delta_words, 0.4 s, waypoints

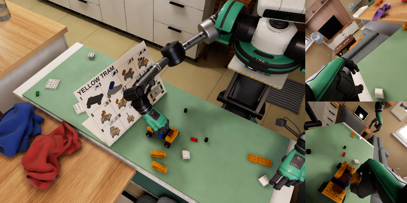R 30 915 572, 2 100 3, 85 -1 -53, 15, tips 15 25 124, 15 66 125, 7 45 63, -10 42 56, -22 41 51. L 440 854 337, -1 100 0, 59 0 81, 39, tips 15 -20 125, 24 -74 126, 6 -74 126, -10 -40 66, -21 -39 59. Base. Camera 1017, 0 78 62, 100 0 0

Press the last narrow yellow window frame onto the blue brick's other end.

R right 1 down 5 tipaway 0 close 15t502522494i503479493m500499500r500500500l501499500 L right 0 close 1t500499499i500500500m500500499r500500500l500500500 B500500500
